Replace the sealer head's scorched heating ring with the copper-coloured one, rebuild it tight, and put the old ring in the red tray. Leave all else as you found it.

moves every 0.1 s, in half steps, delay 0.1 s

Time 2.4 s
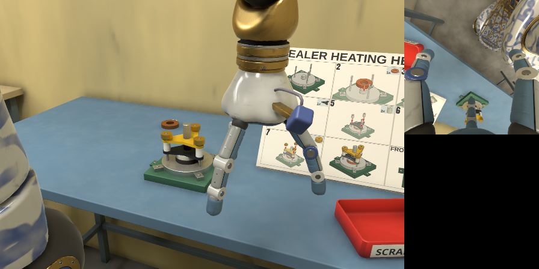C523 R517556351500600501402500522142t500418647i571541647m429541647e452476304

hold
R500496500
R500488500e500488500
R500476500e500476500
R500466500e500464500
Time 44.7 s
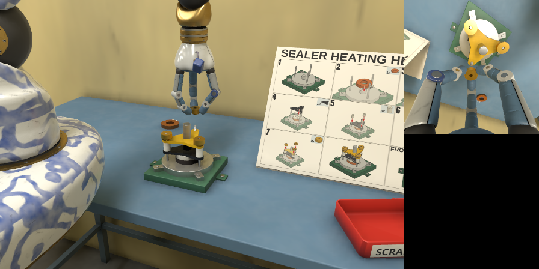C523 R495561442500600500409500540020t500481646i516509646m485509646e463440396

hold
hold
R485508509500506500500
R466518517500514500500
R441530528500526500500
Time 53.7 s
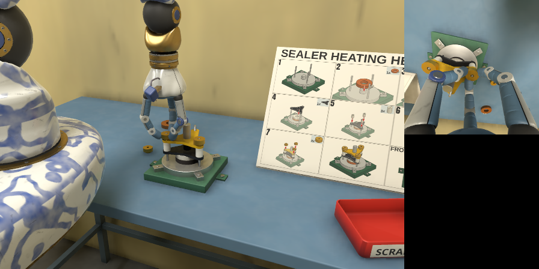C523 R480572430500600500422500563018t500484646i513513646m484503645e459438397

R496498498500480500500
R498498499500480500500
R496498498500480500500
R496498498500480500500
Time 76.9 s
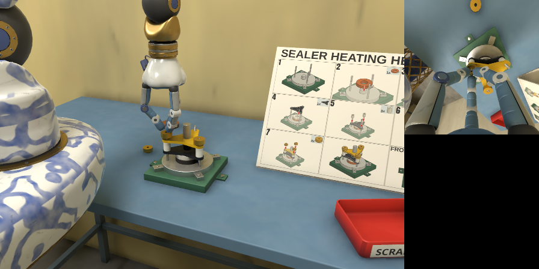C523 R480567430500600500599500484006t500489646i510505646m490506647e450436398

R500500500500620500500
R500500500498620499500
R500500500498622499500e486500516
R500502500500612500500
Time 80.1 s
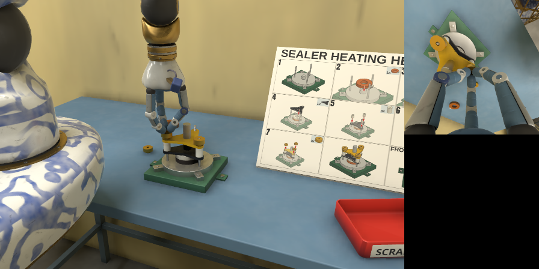C523 R479568430500600500401500514005t500489646i509505646m491505646e471441381

R503510499500404500500m500503501
R503510499500382500500t500498502
R503510499500384500500
R502508501500424500500
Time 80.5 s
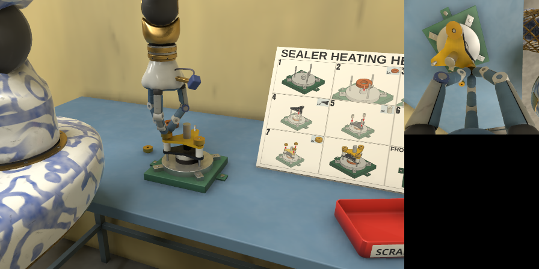C523 R479568430500600500414500450005t500490646i510505646m491505646e477445376

R502510501500470500500
hold
Rt500496501
R502508501t500496502
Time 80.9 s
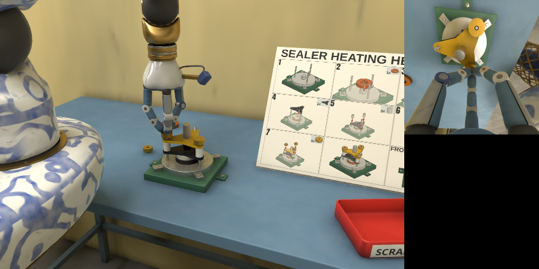C523 R479568430500600500427500432005t500490646i510505646m491506646e478446375

R502498501t500495502i502500502
R502486501500506500500m499502502
R502470501500546500500i500501500m499500500e473480492
R500462500500590500500t500502499i498501499m500499499e453466501
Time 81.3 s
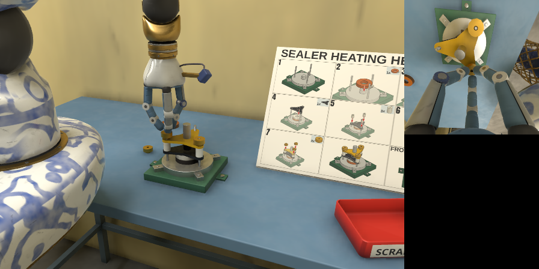C523 R480565430500600500418500443010t500486648i512505648m490507648e475444374

R500476500500612500500i497501499m500498499e450468517
R500492500500616500500t500501498i500501499m498500499e461476528
R500500500498618499500t500494499i506504499m493503500e467482529
R500500500500618500500t500490500i509505500m491505500
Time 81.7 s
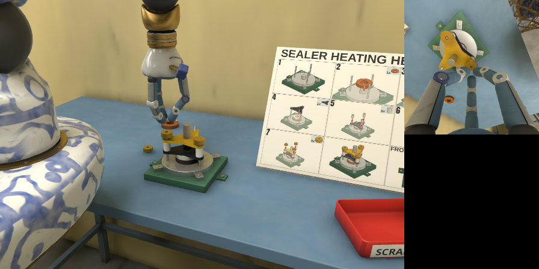C523 R480562430501600500403501523010t500486646i511506646m489507646e466438378

R500500500500618500500
R501500498500618500500
R500508500500616500500i502501500
R500516500500608500500
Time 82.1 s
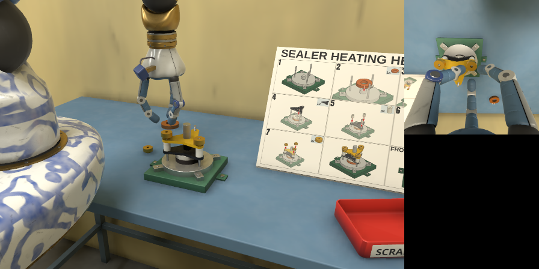C523 R480563430501600500456500590027t500478647i519511647m482511647e460436384

R500522500499568502500
R500526500500526500500
R500528500500504500500
R498526499
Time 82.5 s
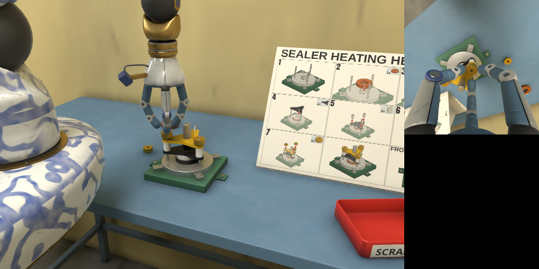C523 R480568430500600500486500599028t500478647i519511647m481511647e462438388

R500520500
R501512498t500504500i497498500m503499500
Rt500506500i495497500m504497500
Rt500506500m504497500
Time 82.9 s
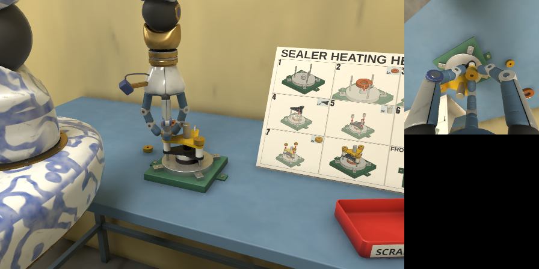C523 R480571430500600500485500599025t500480647i518510647m482510647e464439390

Ri499500500m501500500
Rt500504497i495497497m505497497
Rt500507496i491495495m509495495
R499500502500494500500t500509495i487492493m513493493
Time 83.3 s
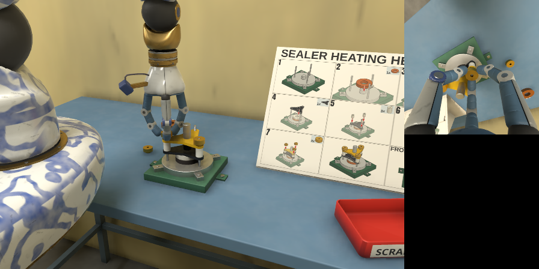C523 R480571430500600500485500599021t500483647i516510647m483510647e464439390

R500500500500462500500i488493494m512493494
R502500501500428500500
R502500501500414500500
R500498500500410500500e524508476
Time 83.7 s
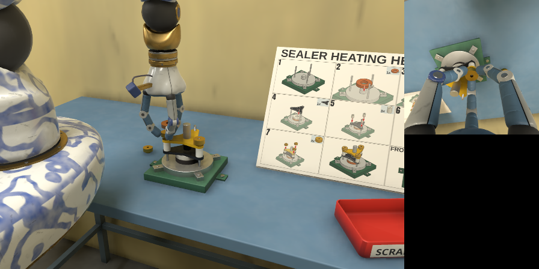C523 R480571430500600500445500583020t500483646i516509646m484509646e467440388

R500498500500410500500
R500498500500416500500
R499492502500446500500
R500482500
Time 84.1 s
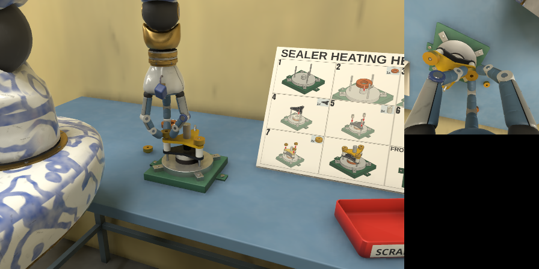C523 R480571430500600500410500543020t500483646i516509646m484509646e471442384

R500468500
R500460500
R500462500
R500470500
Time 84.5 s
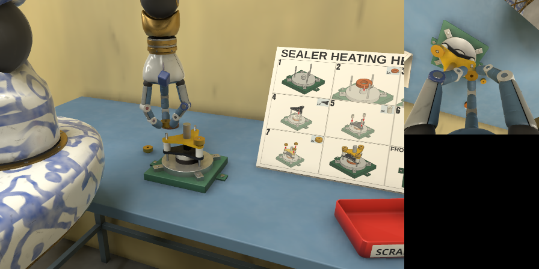C523 R480563430501600500408501540020t500483646i516509646m484509646e466438379

R500484500
R501494498
hold
R500500500
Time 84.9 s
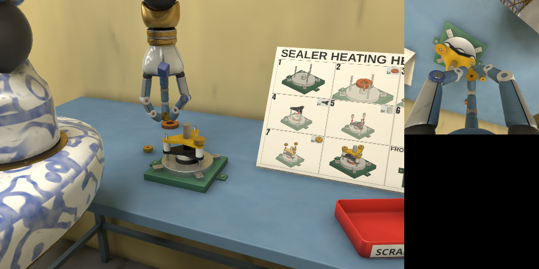C523 R480561430500600500408501540020t500483646i516509646m484509646e464437378

R497502503
R486510511500508500500
R473520521500518500500i488495494
R453538536500532500500
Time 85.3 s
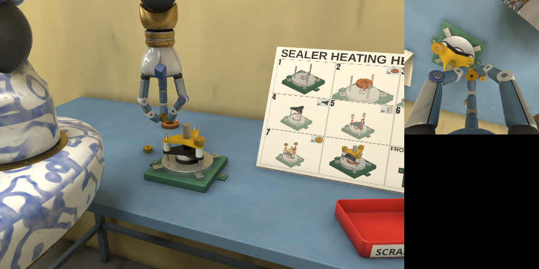C523 R477563432500600500411500546020t500483646i516509646m484509646e465438382

R437554551502542501500
R430566558502546501500
R430574556500546500500
R444574540500536500500
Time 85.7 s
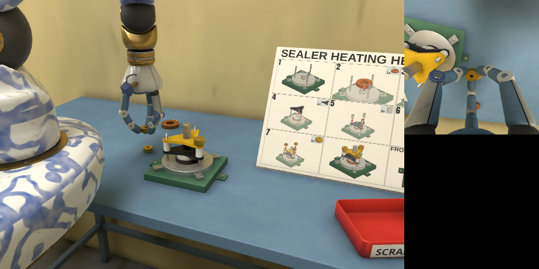C523 R463577443500600500430500572020t500483646i515509646m484509646e466444402

R462572526500526500500
R481562513
R494550504
R500536500
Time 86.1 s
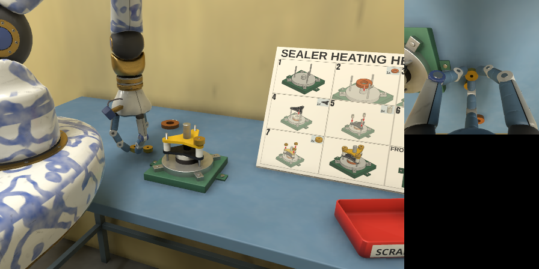C523 R457591447499600499439500579020t500483646i515509646m484509646e463452418

R501524498t500506497i492495496m509496496
R500512500t500502499i497498499m503499499
Rt500499500i501500500m499500500e499502502
Rt500499500i501501500m499501500
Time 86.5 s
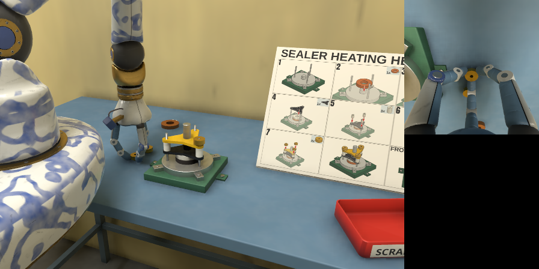C523 R457594447500600500439500579021t500482646i516509646m483510647e463454421

Rt500498500i502501500m498501500
Rt500498500i502501500m498501500
Ri501501500
Rm498501500
Rt500499500
hold
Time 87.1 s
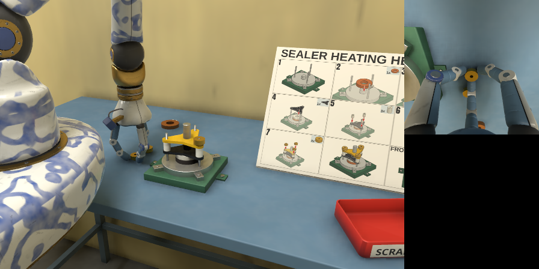C523 R457594447500600500439500579026t500480646i518511646m481510646e463455421

hold
hold
R502478501
R503454499500502500500
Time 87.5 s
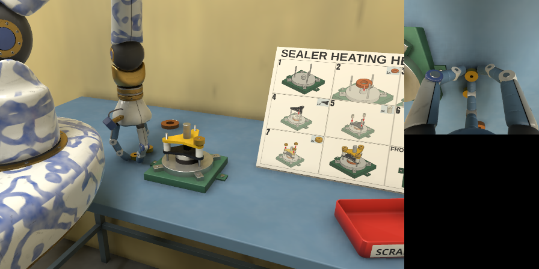C523 R457594447500600500439500579027t500479646i518511646m481511646e463455421

R510432493500506500500m500500501
R522420486500510500500t500499500i501500500m501500500
R546418471500518500500m501500500
R570418457500526500500
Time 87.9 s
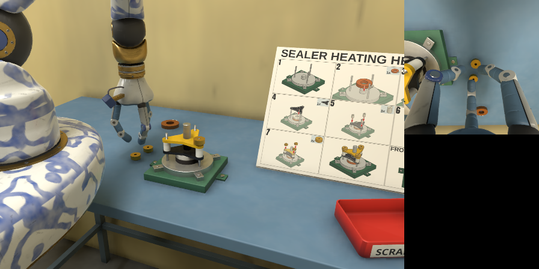C523 R463577444501600500445500584028t500478646i519511646m481511647e464443403

R581422449499532502500
R587430445499536502500
R593448441499538502500e494482431
R599468437500540500500e507492446
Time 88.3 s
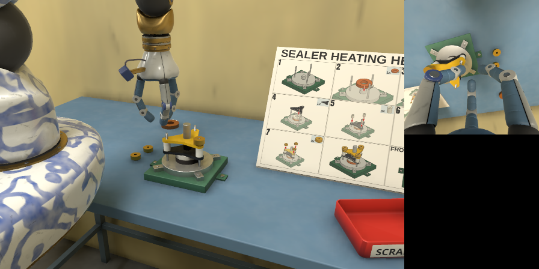C523 R481562432500600501468499595028t500478646i519511646m481511646e461436385

R592486443500536500500
R573498456498530499500
R546514472498520499500
R522524486
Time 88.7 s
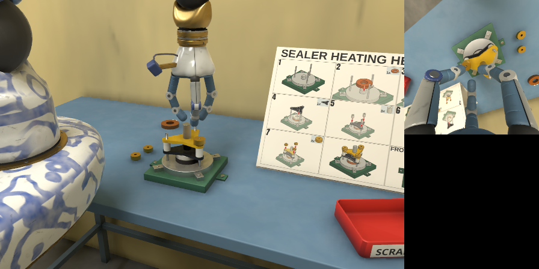C523 R497562423499600500489499599028t500478646i519511646m481511646e465438379

R509518495
hold
hold
R498500499500502500500
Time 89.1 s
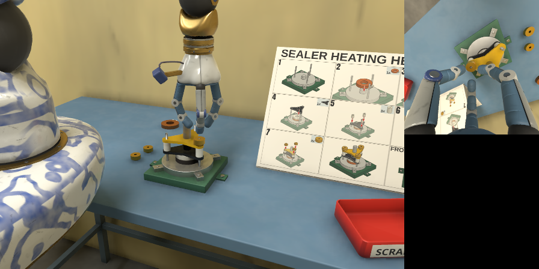C523 R498564422500600500490500599028t500478646i519511646m481511646e467439380

hold
R500500500
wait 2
R502516501
R502532501
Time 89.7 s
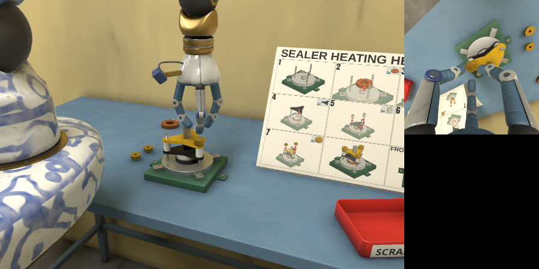C523 R498564422500600500491500600028t500478646i519511646m481511646e468439380

R502538501
R501534498498500499500
R500520500
hold
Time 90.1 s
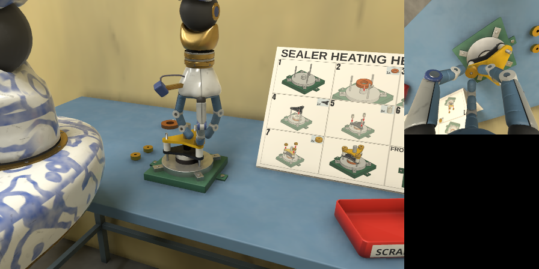C523 R498572422500600499490501600028t500478646i519511646m481511646e473443383

R500500500501500498500
Rt500502500i498499500m502499500
Rt500504500i496498500m504498500
Rt500504500m504498500
